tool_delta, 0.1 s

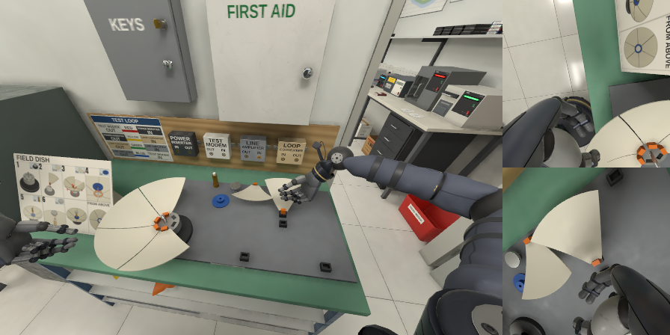R 116 446 432, -94 33 -12, 30 93 19, 26, tips 15 27 124, 24 67 125, 7 67 125, -10 40 66, -21 39 60. L -484 418 241, 81 50 30, 45 -86 23, 26, tips 15 -26 125, 23 -68 126, 7 -67 125, -10 -40 66, -21 -39 60. Base. Camera 1469, 0 61 79, 100 0 0

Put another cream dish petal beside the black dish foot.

R522524457501499491499t500499500i500500500m500501500r500500499l500500500 L500500500500500500501i499501500m500500500r500500500l501500499
